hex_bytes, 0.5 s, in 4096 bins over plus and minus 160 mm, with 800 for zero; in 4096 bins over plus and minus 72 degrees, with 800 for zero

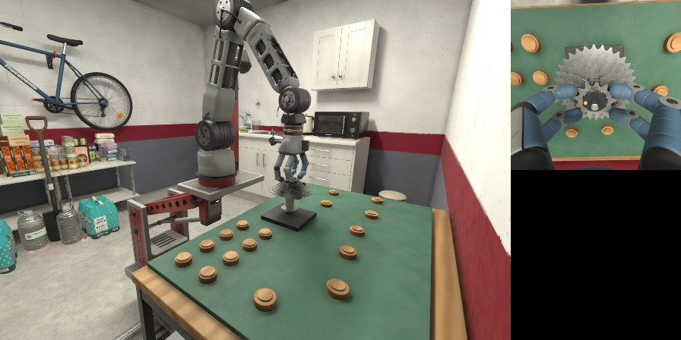R 119 213 719, 0 100 0, 61 0 79, 39, tips 18 -30 133, 18 25 129, -18 25 130, -18 -27 130. Camera 359, 0 24 97, 100 -1 0

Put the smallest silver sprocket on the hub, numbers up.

7FF7FE82C800800800B3380080080080081B80D80081A8148007D3814
